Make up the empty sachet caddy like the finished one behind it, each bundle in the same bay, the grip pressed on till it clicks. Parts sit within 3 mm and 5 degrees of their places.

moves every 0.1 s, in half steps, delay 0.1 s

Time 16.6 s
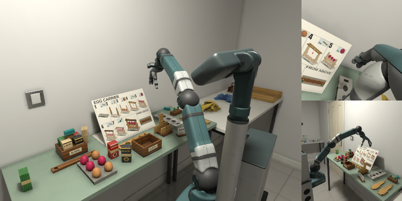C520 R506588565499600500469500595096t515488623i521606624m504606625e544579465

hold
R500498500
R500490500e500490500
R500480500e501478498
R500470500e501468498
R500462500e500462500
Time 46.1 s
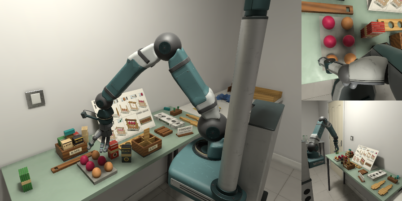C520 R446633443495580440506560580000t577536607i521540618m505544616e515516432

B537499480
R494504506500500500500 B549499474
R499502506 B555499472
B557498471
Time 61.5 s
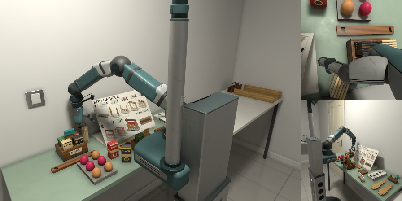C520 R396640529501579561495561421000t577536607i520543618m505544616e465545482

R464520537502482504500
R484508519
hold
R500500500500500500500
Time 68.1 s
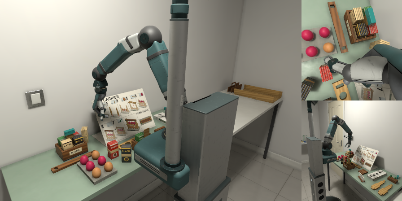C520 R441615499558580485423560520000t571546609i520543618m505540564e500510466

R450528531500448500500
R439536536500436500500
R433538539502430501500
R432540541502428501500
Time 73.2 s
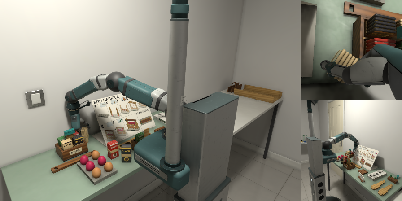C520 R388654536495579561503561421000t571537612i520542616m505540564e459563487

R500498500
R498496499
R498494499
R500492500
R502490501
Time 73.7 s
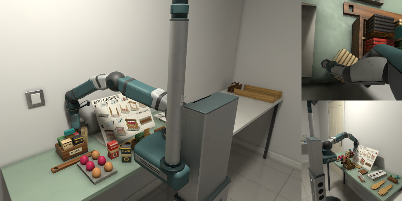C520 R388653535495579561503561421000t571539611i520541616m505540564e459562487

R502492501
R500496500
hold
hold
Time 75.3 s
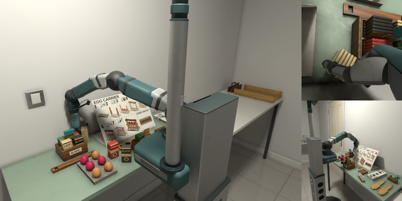C520 R388652536495579561503561421000t569540612i520544619m505540564e459561487

R500474500
R500478500
R500486500
hold
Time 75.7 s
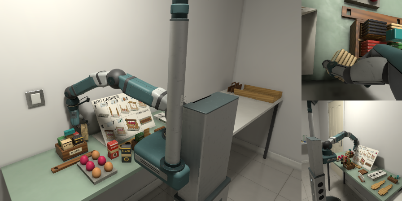C520 R388647535495579561503561421000t569540612i520544619m505540564e460559486

hold
R502500501
R502496501
R504472498500504500500
R509446493500510500500
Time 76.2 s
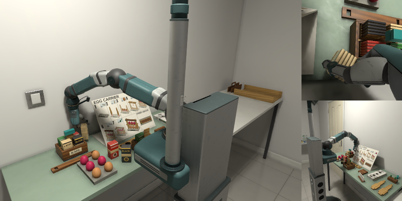C520 R388646535495579561503561421000t569540612i520544619m505540564e460558486

R523426481500528500500
R537422473498548499500
R547436467498560499500
R550454467497566498500
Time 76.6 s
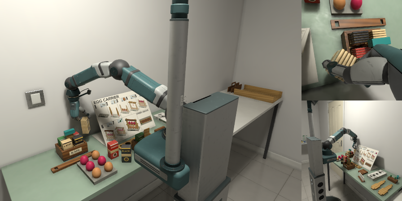C520 R395631531510579560482561423000t569540612i520544618m505540564e464547483

R547468467497568498500
R546474469498570499500
R546474469498570499500
R546472469498568499500
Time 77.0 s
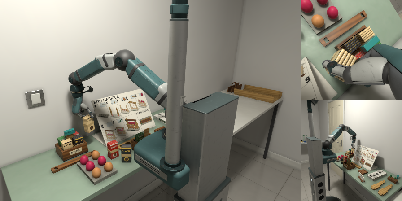C520 R406624524538580546446560440000t569540612i520544618m505540564e471536480

R544472468498568499500
R544474468498568499500
R546474469498568499500
R546476469498568499500
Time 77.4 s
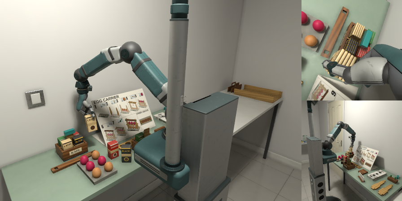C520 R417619516556580521424560473000t569540612i520544618m505540564e479527477

R546476469498568499500
R544476472498566499500
R537480476498556499500
R529486482498542499500
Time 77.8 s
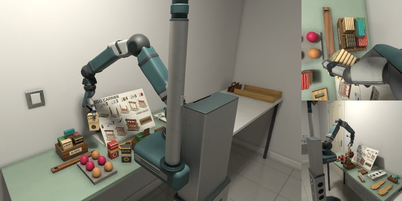C520 R426614509559580491421560512000t569540612i520544618m505540564e488519473

R515492490498524499500
hold
hold
hold
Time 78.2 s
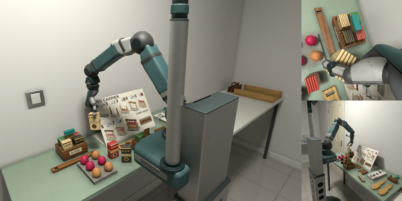C520 R429612506558580482424560524000t569540612i520544618m505540564e491516471

B499500499
B494500491
B485500477
R504498500 B475501460
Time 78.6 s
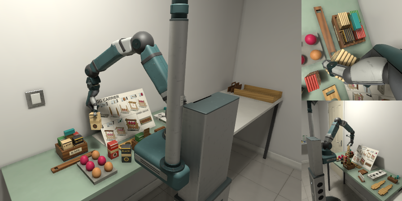C520 R431613507558580481424561525000t569540612i520544618m505540564e492516471

B466502447
B460502439
B457502435
R501498498 B457502434
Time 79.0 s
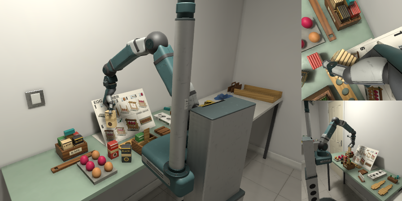C520 R454612513554580472429560537000t569540612i520544618m505540564e507516468

B460502437
B466502446
B474501458
R496502502500500500500 B484501475
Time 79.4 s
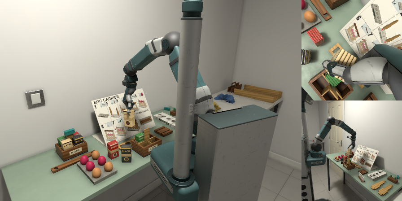C520 R480612514548580463437560549000t569540612i520544618m505540564e524516460

hold
R496500502
R497500501
hold
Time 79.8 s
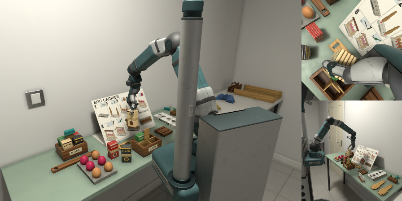C520 R483612514547580462438560551000t569540612i520544618m505540564e527516458

hold
hold
hold
hold
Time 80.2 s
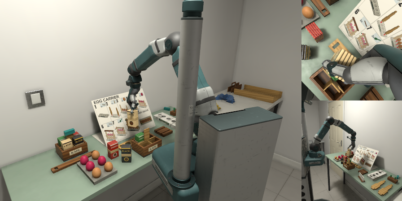C520 R483612514547580462438560551000t569540612i520544618m505540564e527516458

R505502491500516500500
R511506481500534500500
R518510469500552500500
R523512460500566500500
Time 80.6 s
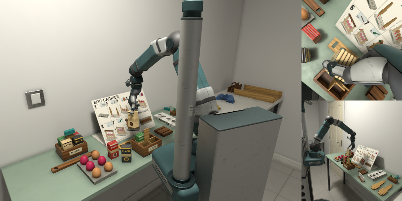C520 R484613512542580456445560558000t569540612i520544618m505540564e528515456

R525514457500574500500
R525516457500574500500
R526516455500574500500
R526514455500576500500
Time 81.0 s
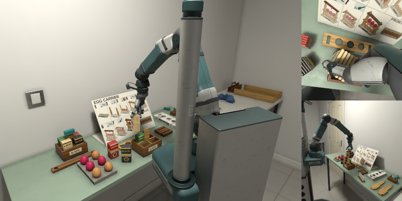C520 R489617501510580441487560579000t569540612i520544618m505540564e534510450

R526514455500576500500
R528516456500576500500
R529516459500576500500
R528514463500574500500
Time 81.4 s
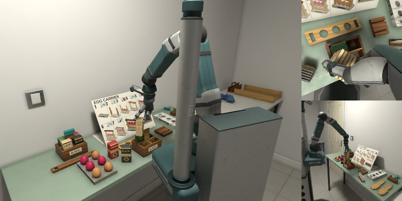C520 R493620492477580445531560574000t569540612i520544618m505540564e540507442

R522514478500570500500
R514514496500564500500
R504512514500550500500
R499508522500538500500
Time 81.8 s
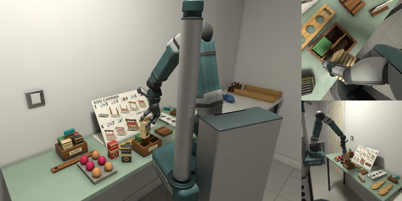C520 R496623489453580463563560550000t569540612i520544618m505540564e543505437

R499504518500520500500
R500500507500506500500
hold
hold
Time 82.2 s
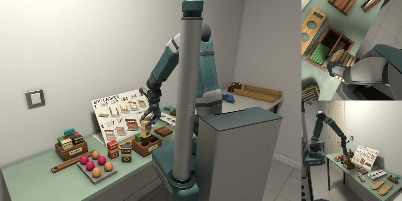C520 R496624492448580469568560541000t569540612i520544618m505540564e542505439

R499522502
R498544503
R498554503
R499552502
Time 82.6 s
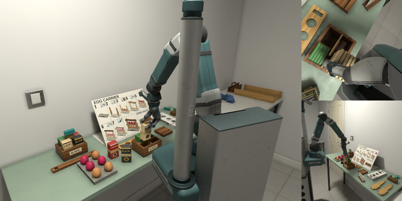C520 R496629492448580469568560541000t569540612i520544618m505540564e540507442

R501542498
R501530498
R500516500
hold
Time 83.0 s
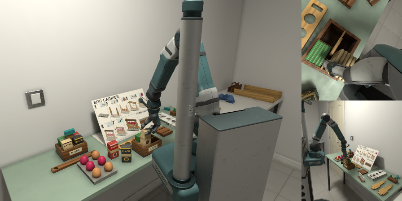C520 R496639492448580469568560541000t569540612i520544618m505540564e536509449

hold
hold
R503520499
R504542498
R504548498
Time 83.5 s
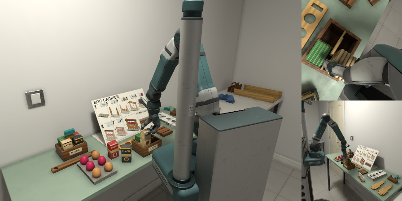C520 R496641492448580469568560541000t569540612i520544618m505540564e535510450

R502542497
R502530497
R501520498
R498512499
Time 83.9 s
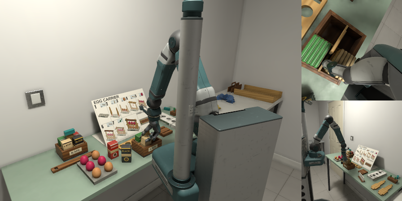C520 R496650492448580469568560541000t569540612i520544618m505540564e530514456

R496508495
hold
hold
hold
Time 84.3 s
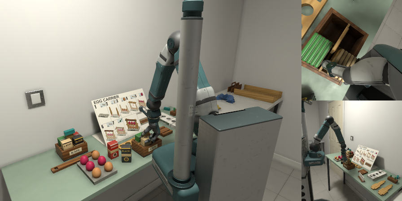C520 R496651492448580469568560542000t570539612i520543618m505540564e529515457

Rt506495497i500501500
Rt507494496
R499502497t507494496i501502501
Rt508493495i500501501
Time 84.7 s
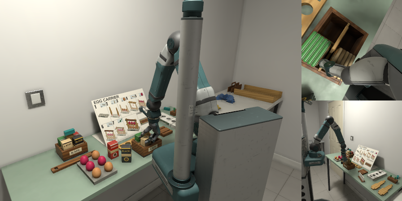C520 R496652491448580469568560541000t575534609i520543618m505540564e529515457

Rt506491496
R500500500t504490498i500499500
Rt497492502
Rt493494505
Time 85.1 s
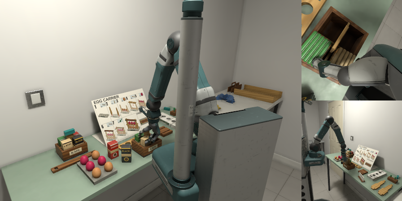C520 R496652491448580469568560541002t581525605i520544618m505540564e529515457

Rt493496505
Rt495499503
Rt497499501
hold
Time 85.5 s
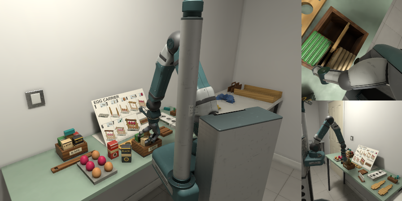C520 R496652491448580469568560541006t573520611i521543618m505540564e529515457

R498500499500498500500t500501500
R493504496500496500500
R487510495500494500500t500502500
R488512497500494500500t500501500
R493510500
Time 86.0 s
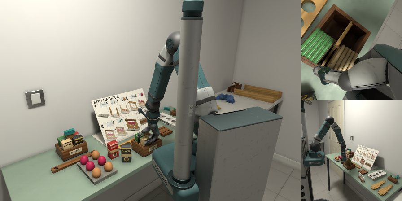C520 R494653490449580468567560543005t573521611i521543618m505540564e528516458

R497510501
R497510501
R497506501
hold
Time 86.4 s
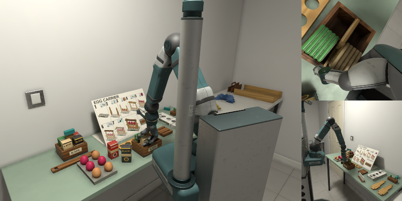C520 R493655490450580467567560544005t573522611i521543618m505540564e526517459

hold
R501480498t496501502
R502458497
R502444497
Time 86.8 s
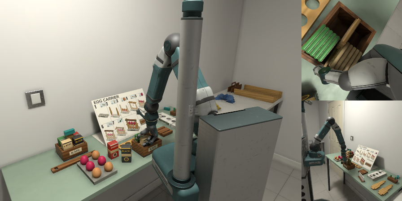C520 R493654491450580467567560544005t572522611i521543618m505540564e527516458

R499444497500502500500
R490458494500508500500
R478476487498516499500
R461492475498528499500
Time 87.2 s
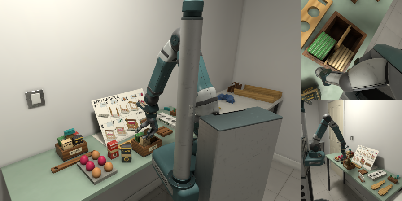C520 R492643489449580469568560542004t569522613i521543618m505540564e532511450

R450500463500538500500
R439506455500546500500
R432508453500552500500
R432506453500552500500
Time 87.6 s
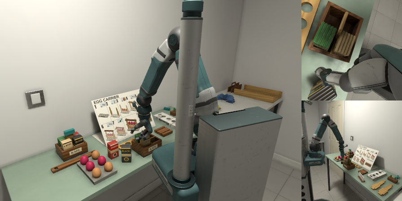C520 R482642483442580483577560523004t569522613i521543618m505540564e528511446

R439504457500548500500
R453508470500540500500
R467514481500530500500
R483510493500516500500
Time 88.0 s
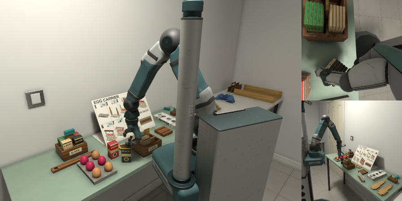C520 R469644474440580504580560495004t569522613i521543618m505540564e520513443

hold
hold
hold
hold
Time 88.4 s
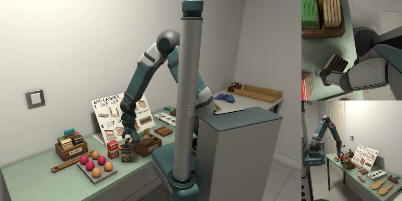C520 R467645474441580508579560489004t569522613i521543618m505540564e518514443

Rt505501497m501499512
Rt508514495m501502516
R500500500m500503516
Rm500502513
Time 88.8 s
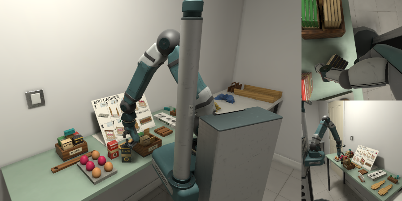C520 R467645474441580508579560489000t575529609i521543618m506540577e518514443

Rm500499510
Rm500498509
Rm500499509
Rm500499509
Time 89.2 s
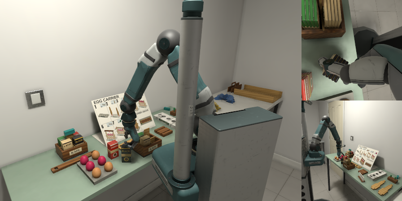C520 R466645474441580508579560489000t577536608i521543618m506540590e518514443

Rm500500509
Rm500501509
Rm499502509
Rm499502509
